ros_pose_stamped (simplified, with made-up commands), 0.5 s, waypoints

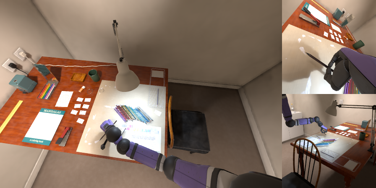R 455 -154 46, -4 2 -100, 86 -52 -5, 0, tips 18 38 104, 20 53 103, 7 32 73, -8 29 67, -17 31 58. Base. Camera 209 -63 841, 7 -46 -89, -99 -14 0
pose: {position: {x: 0.4548, y: -0.1538, z: 0.0463}, orientation: {x: -0.871, y: -0.491, z: 0.013, w: 0.019}}
gripper: {position: 0.0000}
thumb: {thumb_x: 0.0177, thumb_y: 0.0385, thumb_z: 0.1038}
index: {index_x: 0.0197, index_y: 0.0533, index_z: 0.1029}
middle: {middle_x: 0.0069, middle_y: 0.0324, middle_z: 0.0729}
ring: {ring_x: -0.0079, ring_y: 0.0288, ring_z: 0.0666}
little: {little_x: -0.0170, little_y: 0.0307, little_z: 0.0585}
base: {forward: 0.0000, left: 0.0000, turn_left: 0.000}

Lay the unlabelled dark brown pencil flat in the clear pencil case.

pose: {position: {x: 0.3520, y: -0.3197, z: 0.0548}, orientation: {x: -0.809, y: -0.579, z: 0.082, w: 0.054}}
thumb: {thumb_x: 0.0183, thumb_y: 0.0413, thumb_z: 0.1021}
index: {index_x: 0.0205, index_y: 0.0491, index_z: 0.1003}
middle: {middle_x: 0.0068, middle_y: 0.0323, middle_z: 0.0727}
ring: {ring_x: -0.0080, ring_y: 0.0289, ring_z: 0.0651}
little: {little_x: -0.0165, little_y: 0.0306, little_z: 0.0595}
base: {forward: -0.0001, left: -0.0001, turn_left: 0.000}
